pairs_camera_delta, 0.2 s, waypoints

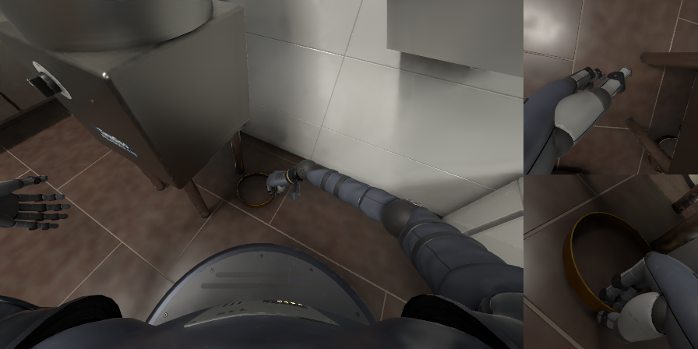R 56 80 844, 0 58 82, -95 -26 19, 0, tips 15 39 124, 25 50 125, 5 51 124, -10 41 57, -22 41 52. L -461 39 445, 76 -13 64, 55 -40 -73, 32, tips 69 -88 87, 32 -130 109, 6 -139 116, -21 -131 110, -46 -111 96. Base. Head 0 55. Camera 759, 0 -57 -82

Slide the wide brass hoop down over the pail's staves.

R: position x=-1 y=-12 z=-16 rotation rx=+0.0 ry=-0.2 rz=+0.1 thumb thumb_x=+5 thumb_y=+34 thumb_z=-17 index index_x=-7 index_y=-15 index_z=-8 middle middle_x=+0 middle_y=-14 middle_z=-8 ring ring_x=-1 ring_y=+1 ring_z=-1 little little_x=+0 little_y=+0 little_z=+0 | L: position x=+0 y=+0 z=+0 grip=-1 thumb thumb_x=+0 thumb_y=+0 thumb_z=+0 index index_x=+0 index_y=+0 index_z=+0 middle middle_x=+0 middle_y=+0 middle_z=+0 ring ring_x=+0 ring_y=+0 ring_z=+0 | base forward=+0 left=+0 turn_left=+0.0
